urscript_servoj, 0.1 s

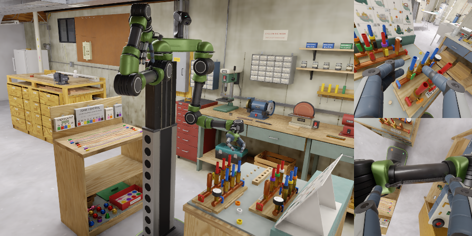R joints 68 80 130 1 110 -1, 144 -380 1643, 0 0 -100, 39 -92 0, 126, tips 0 -75 146, 12 74 147, -12 74 147. L joints 10 -16 110 77 -96 26, 458 76 1117, 66 -63 -42, -64 -76 14, 36, tips 0 28 145, 12 -26 146, -12 -26 147. Torso joints 839. Base. Camera 1153 -1351 1733, -61 74 -27, 76 64 3
servoj([1.1916, 1.3877, 2.2684, 0.0092, 1.9267, -0.0127]) # right
rq_move(0) # right
set_thumb([0.000, -0.075, 0.146]) # right
set_index([0.012, 0.074, 0.147]) # right
set_middle([-0.012, 0.074, 0.147]) # right
servoj([0.1830, -0.2732, 1.9265, 1.3474, -1.6721, 0.4529]) # left
rq_move(182) # left
set_thumb([0.000, 0.028, 0.145]) # left
set_index([0.012, -0.026, 0.146]) # left
set_middle([-0.012, -0.026, 0.147]) # left
set_torso([0.839])
set_base([0.000, 0.000, 0.0000])

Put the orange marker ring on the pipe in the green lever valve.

servoj([1.1961, 1.3878, 2.2685, 0.0118, 1.9266, -0.0155]) # right
servoj([0.1857, -0.2722, 1.9287, 1.3461, -1.6733, 0.4595]) # left
rq_move(183) # left
set_thumb([0.000, 0.027, 0.145]) # left
set_base([0.000, 0.000, 0.0005])
